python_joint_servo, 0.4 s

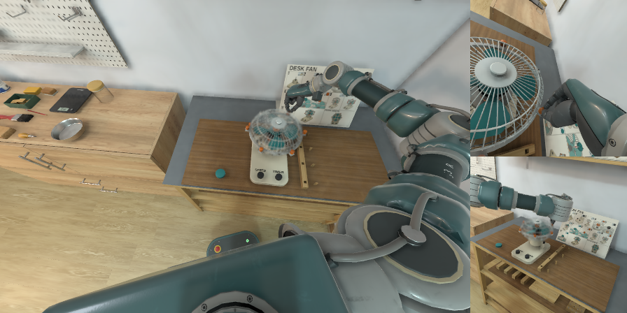R joints 63 68 -72 75 107 -52 -44, 582 -387 210, -1 -1 -100, 77 64 -1, 0, tips 15 39 124, 16 54 125, 6 44 71, -10 41 63, -21 40 57. Torso joints 840. Base. Head -14 60. Camera 118 -21 724, 48 -11 -87, -23 -97 0
arm.servo_j([1.107, 1.182, -1.249, 1.304, 1.859, -0.914, -0.772])
arm.gripper.move(0.000)
arm.move_thumb(0.015, 0.039, 0.124)
arm.move_index(0.016, 0.054, 0.125)
arm.move_middle(0.006, 0.044, 0.071)
arm.move_ring(-0.010, 0.041, 0.063)
arm.move_little(-0.021, 0.040, 0.057)
torso.move(0.840)
base.move(0.000, 0.000, 0.000)
head.move(-0.236, 1.052)

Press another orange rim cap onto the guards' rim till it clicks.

arm.servo_j([1.103, 1.187, -1.245, 1.309, 1.864, -0.909, -0.776])
arm.gripper.move(0.010)
arm.move_thumb(0.015, 0.029, 0.124)
arm.move_index(0.015, 0.065, 0.125)
arm.move_middle(0.007, 0.044, 0.073)
arm.move_ring(-0.010, 0.041, 0.066)
arm.move_little(-0.021, 0.039, 0.060)
